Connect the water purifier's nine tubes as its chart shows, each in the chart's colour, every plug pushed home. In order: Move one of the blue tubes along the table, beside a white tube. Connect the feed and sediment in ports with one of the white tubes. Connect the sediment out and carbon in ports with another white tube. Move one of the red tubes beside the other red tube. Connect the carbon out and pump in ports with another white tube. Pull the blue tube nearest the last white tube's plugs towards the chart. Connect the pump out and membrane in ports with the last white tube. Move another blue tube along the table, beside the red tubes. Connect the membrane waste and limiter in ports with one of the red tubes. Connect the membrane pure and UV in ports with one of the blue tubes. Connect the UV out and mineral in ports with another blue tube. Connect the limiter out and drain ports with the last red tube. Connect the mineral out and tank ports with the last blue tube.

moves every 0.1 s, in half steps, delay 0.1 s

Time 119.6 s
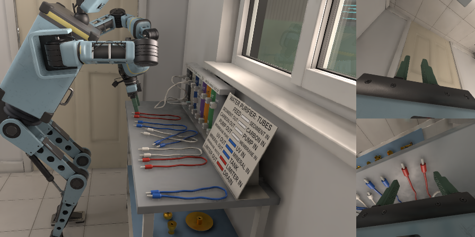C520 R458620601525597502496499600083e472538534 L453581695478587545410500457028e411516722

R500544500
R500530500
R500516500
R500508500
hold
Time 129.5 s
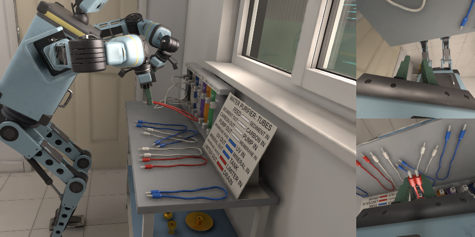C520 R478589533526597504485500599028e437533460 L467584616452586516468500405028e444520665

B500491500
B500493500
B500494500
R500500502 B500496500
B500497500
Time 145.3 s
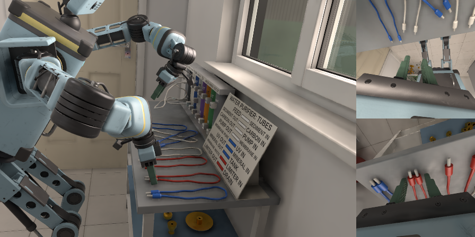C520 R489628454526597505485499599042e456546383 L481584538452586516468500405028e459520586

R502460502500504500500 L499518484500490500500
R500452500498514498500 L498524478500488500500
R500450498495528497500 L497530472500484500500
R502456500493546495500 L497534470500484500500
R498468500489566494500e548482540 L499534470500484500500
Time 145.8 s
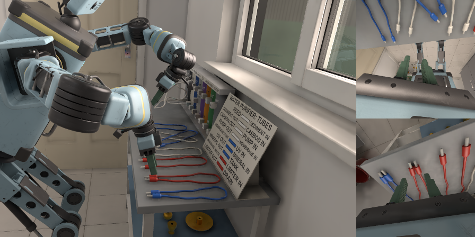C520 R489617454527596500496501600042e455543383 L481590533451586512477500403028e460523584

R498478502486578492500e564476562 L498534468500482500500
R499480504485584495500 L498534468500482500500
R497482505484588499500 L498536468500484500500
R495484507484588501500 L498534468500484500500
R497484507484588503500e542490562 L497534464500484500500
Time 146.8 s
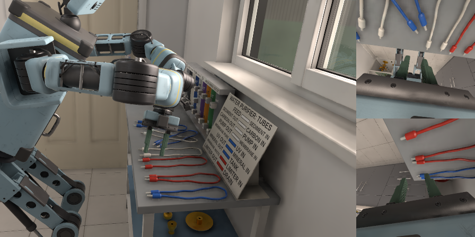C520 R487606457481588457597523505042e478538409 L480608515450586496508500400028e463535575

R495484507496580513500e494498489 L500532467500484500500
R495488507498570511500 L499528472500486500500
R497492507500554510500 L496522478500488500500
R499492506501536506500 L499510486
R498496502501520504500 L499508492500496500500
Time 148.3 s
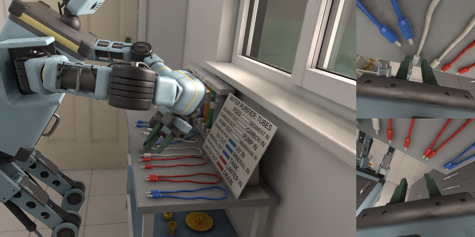C520 R486601459444581484569535436042e476540406 L477627506451586489522500402028e464548569

hold
hold
hold
R500500500500500500486 L500506500500500498472
hold
R502500500
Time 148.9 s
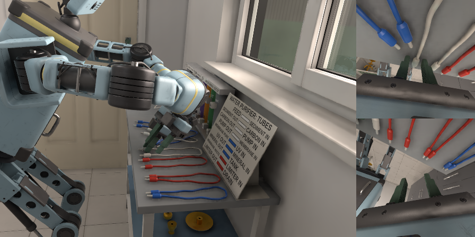C520 R486601459444581484569535436036e476540406 L477628506451587490522501402024e464548569

hold
R499504506498502498500 L499500496498500500500
R497508519495506497500 L499492496
R493516538493514493500 L499476504494502499500e501478516
R487526561488522488500 L501460518485506497500
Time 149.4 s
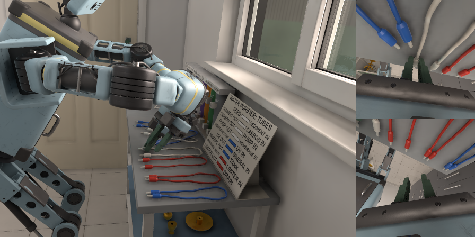C520 R486602461445582484568533434028e477540407 L477628506451587489522500402013e464548569

R482534581483530483500 L504454536468512494500
R481540597478534482500e531498572 L508456555448518491500
R481540597477534484500 L511462569433524492500
R482536591479532486500 L507472574430526492500
R484530570484526489500 L505482562440520497500
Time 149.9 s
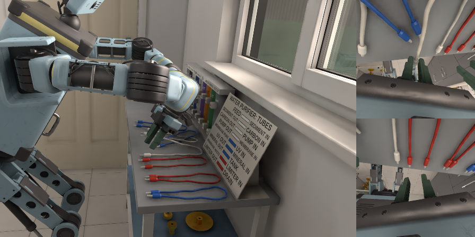C520 R482611483451586483550511414028e484541423 L479617517453581465508464407013e461546594

R490520545489518494500 L504488542459514499500
R494512523493510497500 L502494522478510500500
L501498508490504500500
R500500502
hold
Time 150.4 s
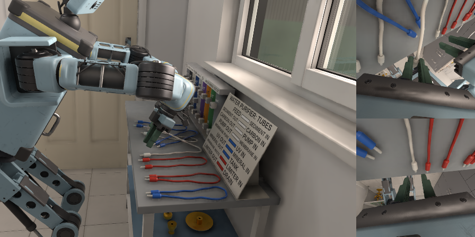C520 R479616494453586481537500407028e487543435 L480614527448565445497434425013e456556609

hold
hold
hold
hold
R500506500500502500500
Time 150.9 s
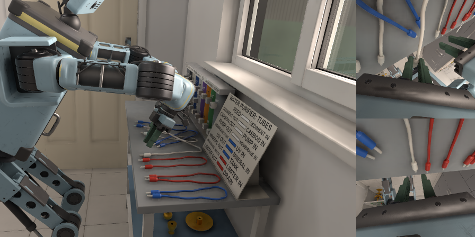C520 R479616494453586481537500407028e487543435 L480614527448565445497434425013e455556609

R500514498
R502526498500504500500
R502536498502506500500
R500540498502506500500
R502538498500506498500
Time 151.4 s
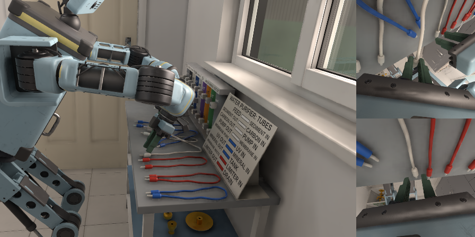C520 R480622494452586484534501406028e487546434 L480614527448565445497434425013e455556609

R500530498500504498500
R500518500
R500508500500502500500
hold
hold
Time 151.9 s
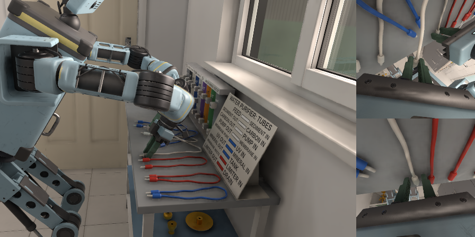C520 R480627494452587485531501405027e487549434 L479614527448565445497434425013e455556609

hold
hold
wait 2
R500506498500500500472
hold
hold
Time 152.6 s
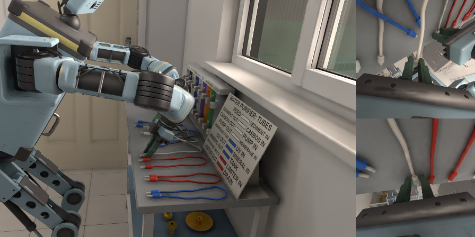C520 R480627494452586485531501405016e487550434 L479614527448565445497434425013e455556609

hold
hold
R500500500 L499496506504506499500
R500492500 L497490515508512501500
R500474498500494500500e503478504 L493482530514526499500
R501454496500486500500 L488472545520540496500
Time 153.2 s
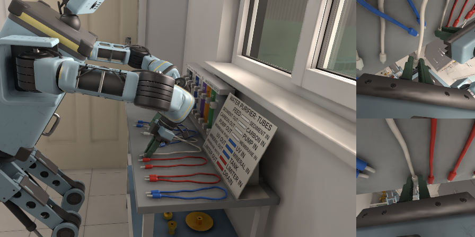C520 R480627494452586485531501405013e487549434 L479613528446567449494436423013e456554608

R506440487500468500500 L484462558527552493500e515440469
R511430480498450500500 L484454570532562488500
R515426473498432500500 L481452577534568484500
R516428467498420500500 L480452579531568480500
R518426464498412500500 L482450579528568477500
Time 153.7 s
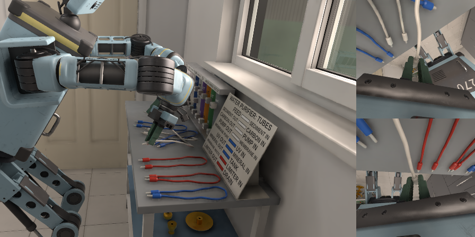C520 R482611489461587469564501423013e487538436 L476603545439579497450458424013e459539602

R518426464498410500500e488432502 L484450578526568473500
R521428468498410502500e483424495 L486452578521568472500
R522432474498412502500e476420492 L489454573517568470500
R525440489498412500500e477428494 L502458565511572474500e459442540
R528452511500410500500e481450497 L514464554507578481500e459456542
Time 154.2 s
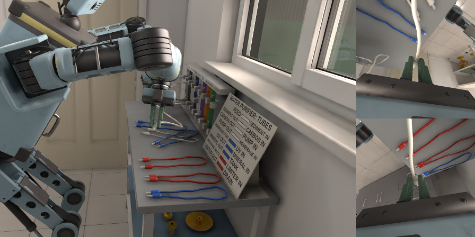C520 R487591480498587450600500496013e483520435 L472590566475587543407490465013e452521608

R537466536498410502500e491474504 L530472543502582489500e461474544
R542476553498410502500e496486511 L545478535501586494500e462486548
R544480565500410500500e497492509 L552482529500588498500e459494552
R543482571500410500500e502502498 L553482525500590498500e454502559
R543484571500410502500e504514489 L553484525500590498500e445510565
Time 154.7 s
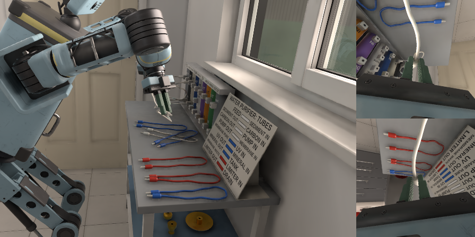C520 R497582490536587465569500572013e481512436 L481582577521586546409500541013e442514621

R545484569500410502500 L553482525502590498500e439514568
R540486562500418500500 L549484524502582500500e440520564
R534488555500428500500 L542484521500572500500e448522550
R528492542500446500500 L531490517500554500500e460520538
R519494527500464500500 L520492511500536498500e474514523
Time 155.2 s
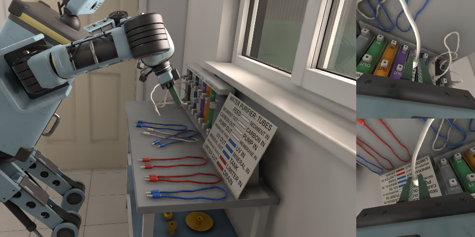C520 R508578507550587500499501600013e481515432 L494578583547587518464500593013e427518637

R508498513500482500500 L511498504500518500500
R503500504 L504500501500506500500
R500500500502498500500 L500500500
hold
hold
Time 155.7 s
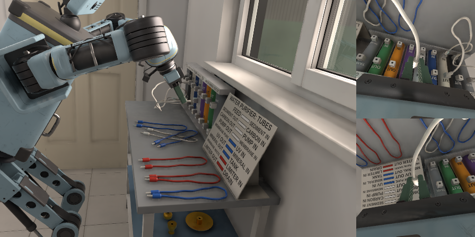C520 R511577511550586509481500598013e481516431 L497577584550586509481501598013e424520640

hold
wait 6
B500503500
B500507500
L500500502500502500500 B500512500
B500516500
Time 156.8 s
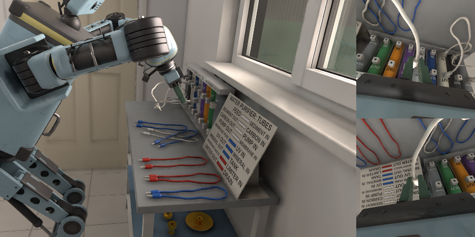C520 R510577513550586510481500598013e481516432 L497577586550586509481501598013e423520641

B500520500
B500524500
B500527500
B501530500
B501533500
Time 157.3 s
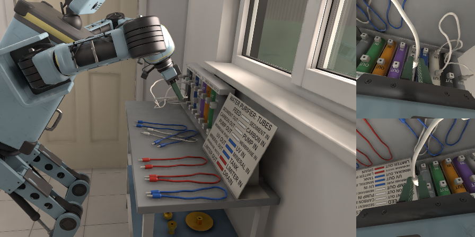C520 R508577525550586510481500598013e479516443 L495577598550586509481501598013e421520653

B500535501
B500536501
L498500500 B500537500
B500538500
B500537500
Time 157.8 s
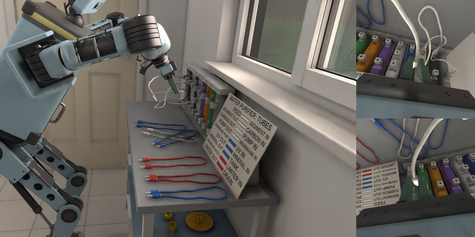C520 R504577545550586510481500598013e475516462 L491577618550586509481501598013e417520671

B501537500
B501536500
B500534500
B500532500
B500529500
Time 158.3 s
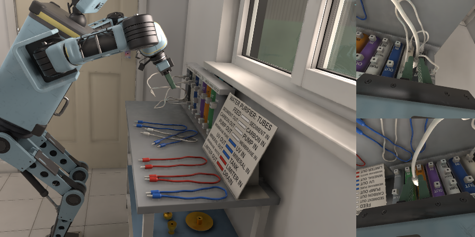C520 R501577564549586510481500598013e471516481 L487577637550586509481501598013e414520691

B500526501
B500523501
B500519500
B500515500
B500511500
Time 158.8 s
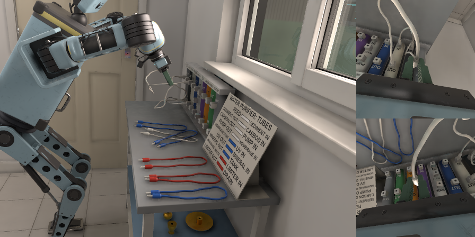C520 R498577577550586510481500598013e469516495 L484577650550586509481501598013e411520704

B500507500
hold
hold
hold
hold
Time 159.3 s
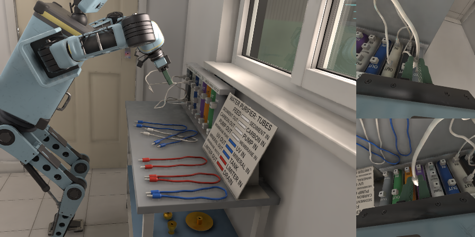C520 R497577579550586510481500598013e468516498 L484577652550586509481501598013e410520708

hold
hold
hold
hold
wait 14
R500508510 L501500504
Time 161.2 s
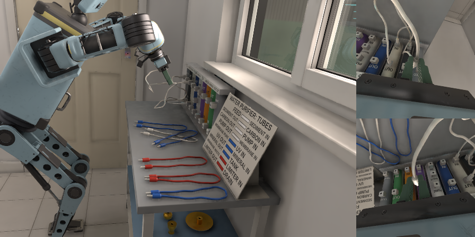C520 R497577579550586510481500598013e468516498 L484577652550586509481501598013e410520708

R500520524500502500500 L500500510
R502540544500504500500 L500502520
R501554563500504500500 L499504527
R503568581500506502500 L500504535
R504576589500506502500 L499504539
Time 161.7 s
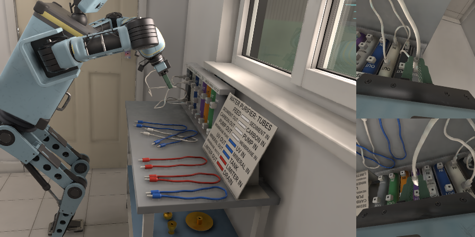C520 R498585588549587508483500599013e472520509 L484578656550586509481501598013e408521709

R512580587500504500500 L499504541
R521578580e502550587 L499502541
R536572565502496500500 L499502541
R550566552502492500500 L499502539
R554560539502490502500 L498504535502500502500
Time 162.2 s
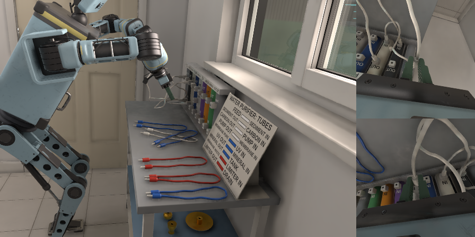C520 R503606610548587507486500599013e474534533 L484578666550586509481501598013e401525714

R550550531502490500500 L499504529
R540534519502492500500 L500502520
R525520512502494500500 L499500514
R513508504 L499500506
hold
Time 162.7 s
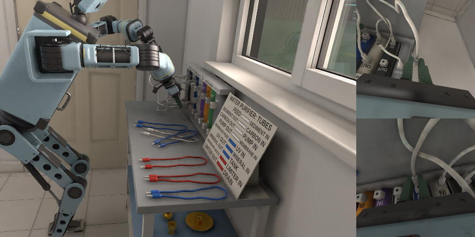C520 R514618617547588511479499598013e473544540 L484579673549587510481500598013e397527716

hold
hold
hold
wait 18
R509500503
R515500503500502498500
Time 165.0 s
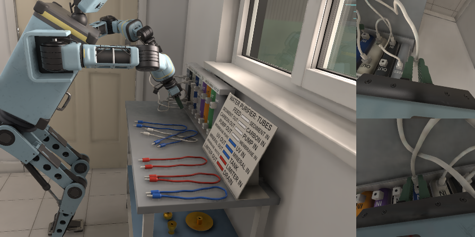C520 R515618617547588512479498598013e473545540 L484579673549587510481500598013e397527716

R517500505
R517500505
R521500504
R525498504
R532496506
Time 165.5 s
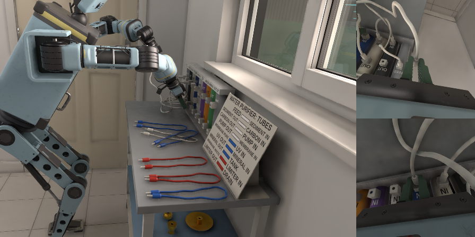C520 R520618618547587511480499598013e472546542 L484579673549587510481500598013e397527716

R536496508
R530496507
hold
R515498503
R506498501
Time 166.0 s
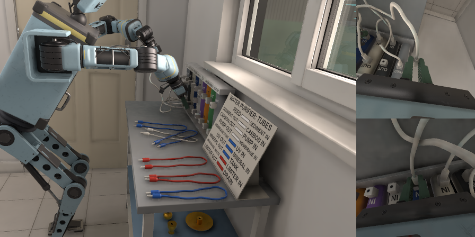C520 R522618618546588510480499598013e471548545 L483579673549586510481500598013e397527716

R504498501
hold
hold
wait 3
R506498501502500498515
hold
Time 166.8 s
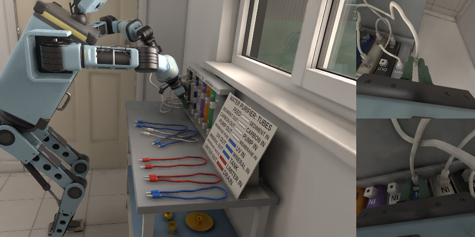C520 R522618618547588510480499598013e471547544 L484579673549587510481500598013e397527716

hold
hold
hold
R496496499 L501500496
R491490497 L504502489498498500500
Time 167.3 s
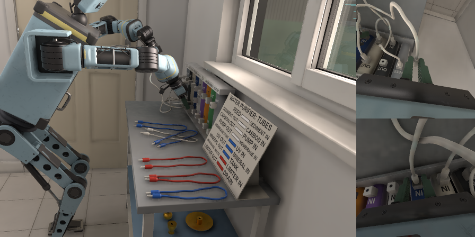C520 R523618619548587511480499598028e472547544 L484579673549587510481500598013e397527716

R482476493500502500500 L506502477e518486489
R471462485500506500500 L509504462500496502500
R454448470500514500500 L511504449500494502500
R441438456500520500500 L516506440498494502500
R431434447498526498500 L518508440498494502500
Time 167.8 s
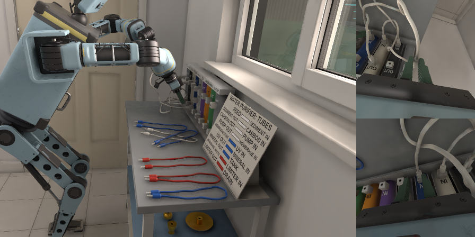C520 R514608614549587508487499599028e473540539 L486580664548587511477500597013e404524712

R429436444498534498500 L518510444498494502500
R433444443500546500500e494450487 L522510453
R439456444500560500500e490458502 L526510465
R447468443498572500500 L531512478
R453478442500582500500 L534512488500504500500
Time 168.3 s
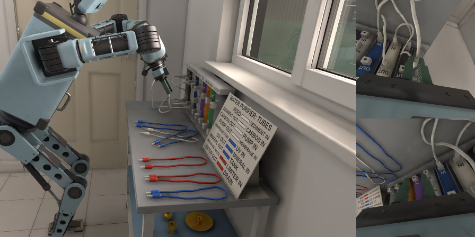C520 R496593599549586486528499596028e472526532 L492583652546588512474500597013e417522704

R457484441500588500500 L535514494500506500500e519500484
R459486440500590500500e494484509 L534514496500506500500
R459486440500590500500e489464504 L534512498500506500500
R459486440500590500500e487458496 L534514498502506500500
R462486446500584500500e495474483 L534510496502506498500
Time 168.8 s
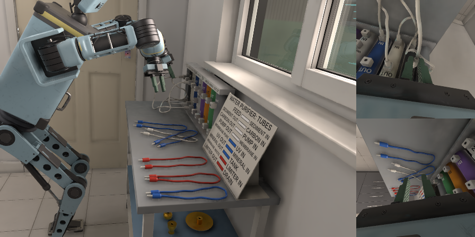C520 R485589583523586455589499545028e470521534 L501586650546588510479500598013e423523699

R467490453500574502500e503492471 L528512497
R475492464500556502500 L522508498500504500500
R484494477500536500500 L514506497
R490496490500520500500 L506502499
hold
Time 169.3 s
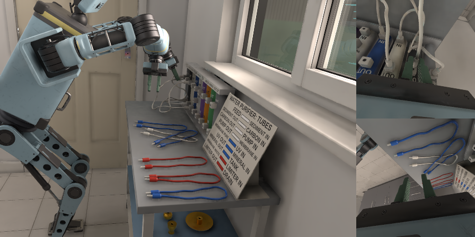C520 R478587573497586450600500494028e470517528 L508589649547588509482499598013e426525696

hold
hold
L502500502
L509500503
L515500503500502500500
L517498505
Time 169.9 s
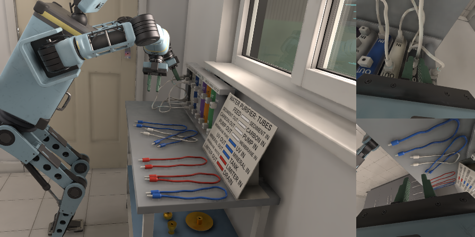C520 R477586573496586450600500493028e470517528 L508589649547588509482499598013e427526696

L517498503
L521498502500500498500
L527498505
L532498508
L532496508
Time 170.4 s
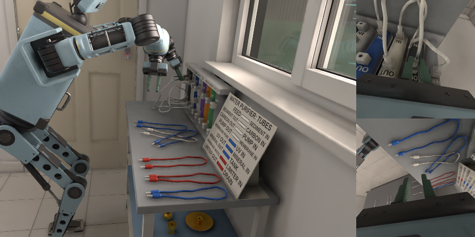C520 R477586573496586450600500493028e470517528 L513589650546588509483499599013e429527694

L528498507
hold
L513498504
L502500502
L502500502
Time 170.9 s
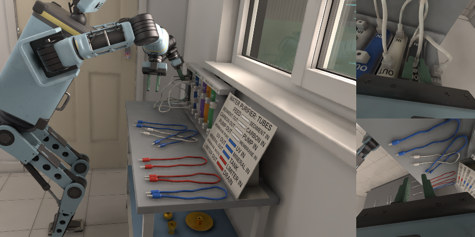C520 R477586573496586450600500493028e470517528 L514589651545589509483499598013e430527693

L502500502
hold
hold
L502500502500500500515
hold
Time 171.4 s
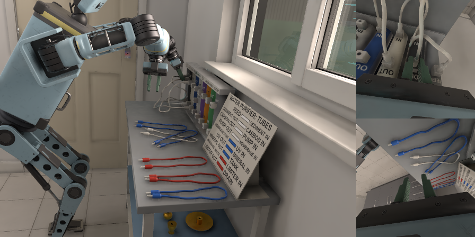C520 R477586573496586450600500493028e470517528 L514589651547588509483499598013e429527693

hold
L500500500
R500500498500498500500
R506502497500490500500 L496492499
R511502496502480500500 L487486498
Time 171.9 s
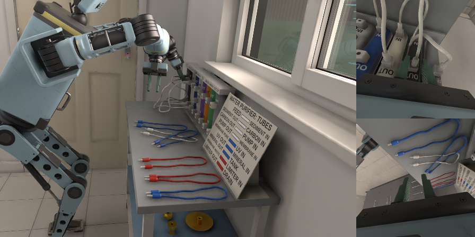C520 R477587573497586450600500494028e470517528 L514589651547588509483499598028e429527693

R521506492502464502500 L472478501500496498500
R532508488504446501500 L454472504500488498500
R541512482504428501500 L431466511500480498500
R549512481504418501500e501494447 L413468514500476500500e455470531
R549512481505414503500e499496437 L406476511500470500500e458472526
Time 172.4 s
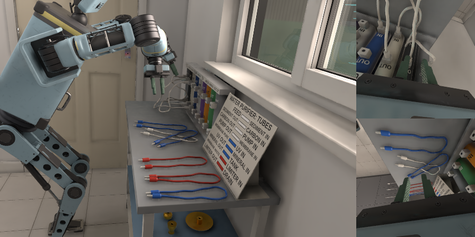C520 R486589570519588457591500541028e471517522 L502581652547587514472500596028e423523698

R551512480505412505500e499502425 L410486506500466500500e469478518
R551514480503412506500e497508417 L422496494500466500500e485482505
R551516479503414508500e492514414 L436504483500466500500
R549516479501414508500 L447512475500466502500
R551514480501412506500 L452514470500468502500
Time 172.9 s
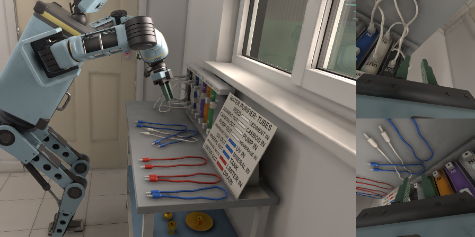C520 R500593564539591487532499595028e470519501 L481579652542586527445501583028e417517701

R547514481499416506500 L456514469500470502500
R545514482499422506500 L458514471500470502500
R544518484499424506500 L460514473500472500500
R542526484497428507500 L461512475500472500500
R534540486497440505500e499528484 L468510479500478502500
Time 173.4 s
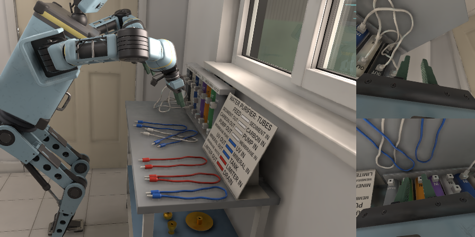C520 R512597559533593516459499591028e466526483 L469583644533586538424501565028e424515694

R523556490498456502500 L477508486500484502500
R513564496498474502500 L488506490498490500500
R506564497500490500500
R500552500
R498536500500500500500 L498500500
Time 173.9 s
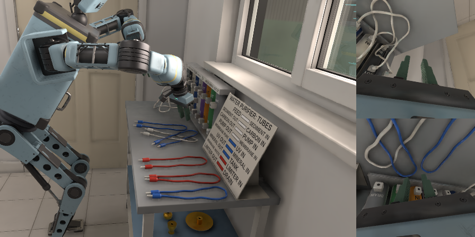C520 R517612557526594524435499576028e467535481 L465584641528587541417501556028e428515689

R500518500
R500506500
hold
hold
R500514498500494500493
R499530496500490500500
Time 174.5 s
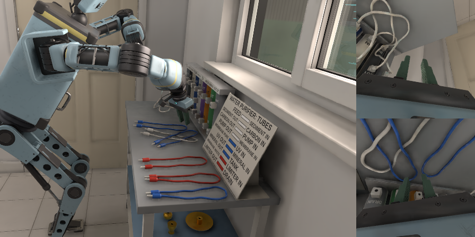C520 R517616557526594524435499576028e468538482 L465584641528587541417501556028e428515690

R499546494500490500500
R499554496500490498500e503520504
R500546498
R500528500500498500500
R500512500
